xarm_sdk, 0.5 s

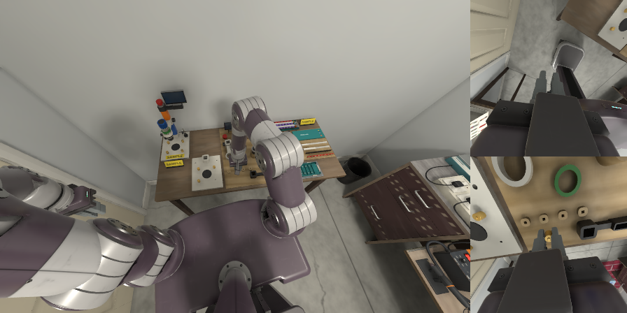R 401 -147 70, -1 -1 -100, -14 -99 1, 14. L 232 371 378, 0 0 -100, 14 -99 0, 13. Base. Camera 8 -18 892, 50 -14 -86, -27 -96 0
right.set_servo_cartesian([401.0, -147.2, 69.8, 179.4, 0.4, -7.9])
right.set_gripper_position(131)
left.set_servo_cartesian([232.1, 370.9, 377.9, 180.0, -0.2, 8.1])
left.set_gripper_position(115)
base.move(0.0, 0.0, 0.0)

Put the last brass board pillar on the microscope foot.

right.set_servo_cartesian([395.0, -28.9, 67.4, 179.8, 0.4, -7.9])
right.set_gripper_position(0)
left.set_servo_cartesian([231.9, 371.3, 377.8, 179.9, -0.2, 8.1])
